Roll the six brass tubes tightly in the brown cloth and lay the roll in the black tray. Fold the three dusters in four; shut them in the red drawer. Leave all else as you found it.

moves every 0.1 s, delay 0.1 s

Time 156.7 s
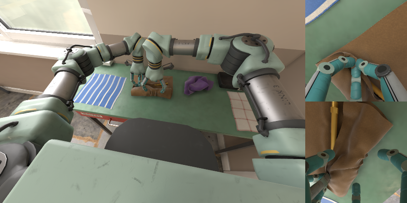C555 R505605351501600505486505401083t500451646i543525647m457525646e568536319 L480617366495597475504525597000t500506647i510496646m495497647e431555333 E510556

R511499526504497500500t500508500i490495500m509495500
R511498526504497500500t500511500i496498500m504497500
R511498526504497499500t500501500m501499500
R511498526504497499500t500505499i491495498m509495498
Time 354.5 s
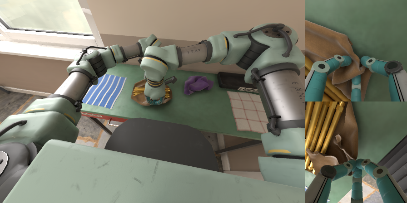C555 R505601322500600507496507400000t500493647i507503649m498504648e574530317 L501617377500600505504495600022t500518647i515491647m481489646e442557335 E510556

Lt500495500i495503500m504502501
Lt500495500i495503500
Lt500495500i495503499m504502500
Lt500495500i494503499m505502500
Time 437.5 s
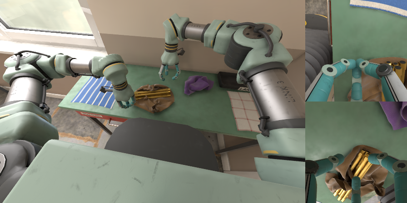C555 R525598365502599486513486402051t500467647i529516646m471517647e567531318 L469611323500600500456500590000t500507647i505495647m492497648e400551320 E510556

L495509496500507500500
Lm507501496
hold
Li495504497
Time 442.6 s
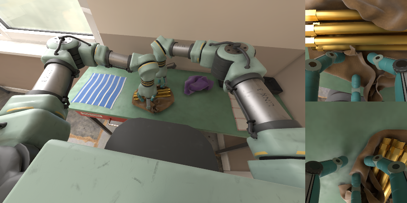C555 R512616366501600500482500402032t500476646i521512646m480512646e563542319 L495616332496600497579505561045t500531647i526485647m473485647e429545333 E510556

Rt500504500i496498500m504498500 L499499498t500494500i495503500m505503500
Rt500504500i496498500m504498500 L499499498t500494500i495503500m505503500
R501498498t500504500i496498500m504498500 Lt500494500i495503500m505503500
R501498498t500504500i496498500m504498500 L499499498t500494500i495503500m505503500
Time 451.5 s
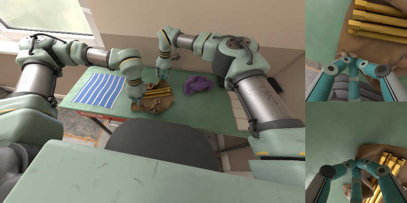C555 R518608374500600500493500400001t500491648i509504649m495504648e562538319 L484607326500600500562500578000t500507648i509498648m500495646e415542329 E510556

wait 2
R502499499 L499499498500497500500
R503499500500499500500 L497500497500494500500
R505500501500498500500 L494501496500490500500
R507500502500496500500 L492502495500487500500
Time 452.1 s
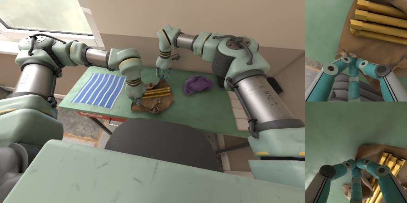C555 R518608374500600500493500400001t500491648i509504649m495504648e561538319 L484607325500600500560500580000t500507648i509498648m500495646e414542328 E510556

R508500502500496500500 L491503494500486500500
R509500503500495500500 L490503494500485500500
R509500503500496500500 L490504494501484501500
R509500503500496500500 L491504494500484501500
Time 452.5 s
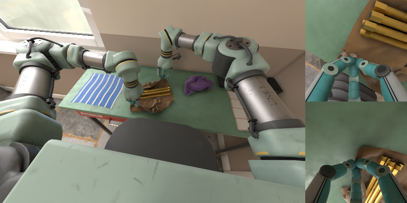C555 R520609375500600499498499400001t500491648i509504649m495504648e562539319 L481609324501600500547500588000t500507648i509498648m500495646e411544327 E510556

R509500503500496500500 L491505494500484501500
R509500503501496500500 L492507495500484500500
R509500503501495500500 L492509496500484500500
R508500503501496500500 L493510496500484500500
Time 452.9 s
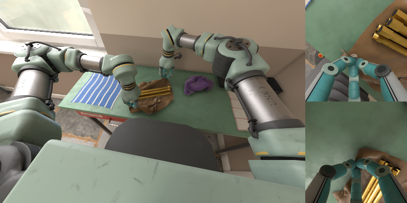C555 R522609377500600500502500400001t500491648i509504649m495504648e562539319 L478611322500600500531500595000t500507648i509499648m501495646e409546326 E510556

R507500503500496500500 L494508497500486500500
R506500502500497500500 L496506497500489500500
L498504497
L499501498
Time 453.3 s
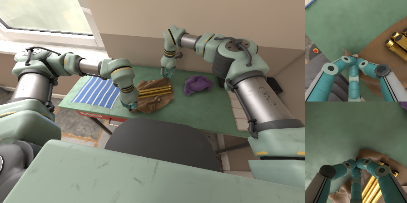C555 R524610378500600500506500400001t500491648i509504649m495504648e562540319 L476614322500600500516500599000t500507648i510499648m501495646e406550324 E510556

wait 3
L501499499
Lt500471479i463517467m527520471
Lt500490490i482506485m508509488
Lt500514498i507492497m483494500
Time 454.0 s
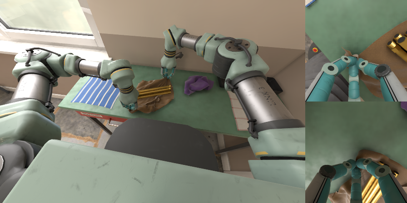C555 R525610378500600500506500400001t500491648i509504649m495504648e562540319 L475614321500600500515500599000t500507648i510499648m501495646e406550324 E510556

Lt500523499i517487499m474489502
Lt500525500i519484500m470487503
Lt500515500i514489501m481492502
Lt500504500i505495500m493498500
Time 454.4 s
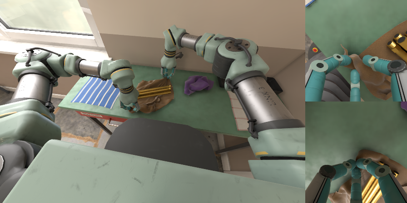C555 R525610378500600500506500400001t500491648i509504649m495504648e562540319 L476614321500600500515500599033t500526646i521489646m481487646e406550324 E510556

Li501499501m499501501
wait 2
Li499501500
hold
L500495499
L499488499
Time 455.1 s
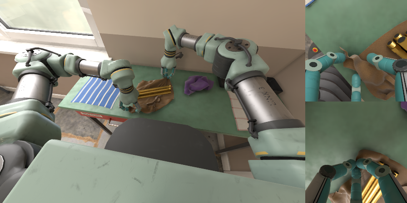C555 R525610378500600500506500400001t500491648i509504649m495504648e562540319 L476614321500600500515500599045t500531646i526485647m474485647e406550324 E510556

L499480504501498500500
L499474511502495500500
L500473521502491500500
L502476529503488499500e500483501
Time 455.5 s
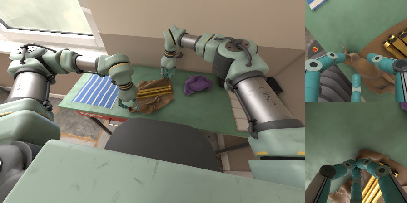C555 R525610378500600500506500400001t500491648i509504649m495504648e562540319 L475609323500600501512499599045t500531646i526485647m474485647e405548324 E510556

L504479536503486499500
L505482540504485499500
L507486542504485499500
L510489542504487499500
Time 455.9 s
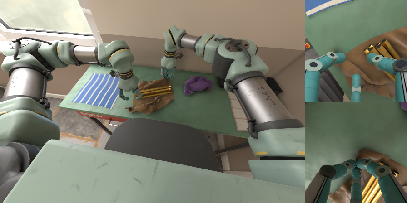C555 R525610378500600500506500400001t500491648i509504649m495504648e562540319 L476603335501600504498496600045t500531646i526485647m474485647e406543324 E510556

L513493542503491499500
L517496542502495500500
L519500541501497500500
L521502541
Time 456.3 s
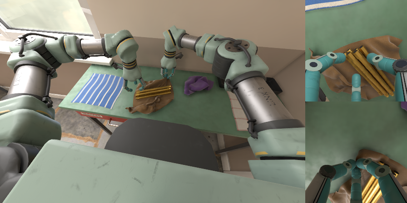C555 R525611378500600500506500400001t500491648i509504649m495504648e562540319 L479601348501600506488494599045t500531646i526485647m474485647e410542326 E510556

L521502541
L521502541
L519502537
L517502531
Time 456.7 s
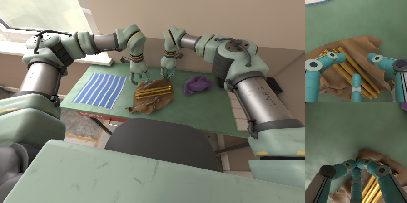C555 R525610378500600500506500400001t500491648i509504649m495504648e562540319 L486602362501600506487494599045t500531646i526485647m474485647e419542330 E510556

L512501521
L507500512
hold
hold
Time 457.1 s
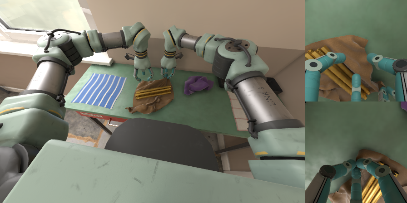C555 R525610378500600500506500400001t500491648i509504649m495504648e562540319 L489603369501600506487494599045t500531646i526485647m474485647e426542332 E510556

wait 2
L500501500500499500500
L498504502500498501500
L497509505500496501500
L495513507500495501500
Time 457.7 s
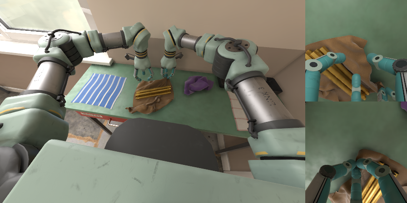C555 R525610378500600500506500400001t500491648i509504649m495504648e562540319 L489604369501600507486494599045t500531646i526485647m474485647e426542333 E510556

L495515508499493501500
L494516509499493501500
L494516509499493501500
L494516509500493500500
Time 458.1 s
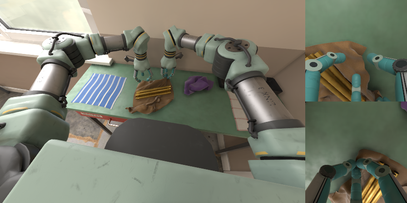C555 R525610378500600500506500400001t500491648i509504649m495504648e562540319 L487608372500600506480494598045t500531646i526485647m474485647e427545333 E510556

L495517508500494500500
L496517506500495500500
L497515504
L499512501
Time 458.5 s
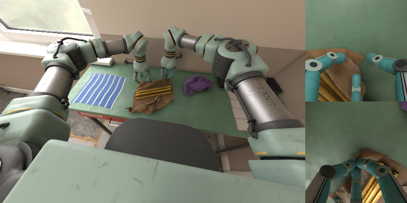C555 R525610378500600500506500400001t500491648i509504649m495504648e562540319 L485614375499600505473495596045t500531646i526485647m474485647e427549333 E510556

L500507500
hold
hold
hold
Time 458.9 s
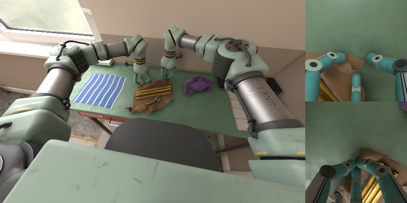C555 R525610378500600500506500400001t500491648i509504649m495504648e562540319 L485617376499600505472495596044t500531646i526485647m474485647e427551333 E510556

hold
L500500498t500496500i495503500m504502500
hold
L501500497t500496500i495503500m504502500
L501500497t500496500i495503500m504502500
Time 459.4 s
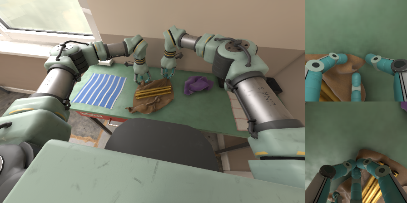C555 R525610378500600500506500400001t500491648i509504649m495504648e562540319 L485617376499600505472495596037t500527646i522487647m477487646e427551333 E510556

L501500497t500496500i495503499m504502500
L501500497t500496501i495503500
Lt500496500i496503500m503502500
L501500497t500495500i496502500m503502501
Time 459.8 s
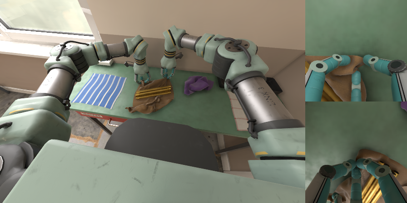C555 R525610378500600500506500400001t500491648i509504649m495504648e562540319 L485617375499600505472495596026t500523647i517490647m481490646e427551333 E510556

Lt500494500i496502500
L501500497i496502500m503501501
L500500497t500495500i496503500m504501501
L500500496t500495500i495503500m504502501
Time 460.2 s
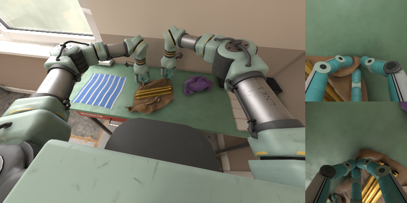C555 R525610378500600500506500400001t500491648i509504649m495504648e562540319 L485617375499600505472495596016t500517647i513492647m485492646e427551333 E510556

Lt500495500i495503500m504502501
Lt500495500i495503500m504502500
L501500497t500494499i494503499m505502500
L501501497t500493499i498501499m505502500
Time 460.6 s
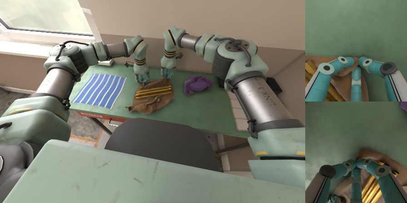C555 R525610378500600500506500400001t500491648i509504649m495504648e562540319 L485617374499600505472495596008t500513648i510494648m490495647e427551333 E510556

L501501496t500497499m505502500
Lm506503500
Li499503499m506503499
Lm504502499
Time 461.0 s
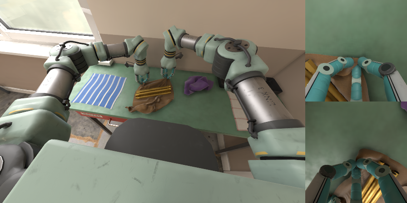C555 R525610378500600500506500400001t500491648i509504649m495504648e562540319 L485617374499600505472495596006t500512648i511492648m493497648e427551333 E510556

Lt500486493i484510490m515507490
Lt500476485i471517478m527514477
Lt500469478i463521465m535518464
Lt500471479i465521467m535517466
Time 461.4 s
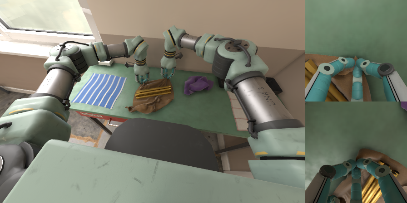C555 R524611378500600500506500400001t500491648i509504649m495504648e562540319 L485617374499600505472495596000t500508646i509494647m495501646e427551333 E510556

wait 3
L499499500
R502499499 L499499501
R502500499500501500500 L498497503
R502501499 L498496505
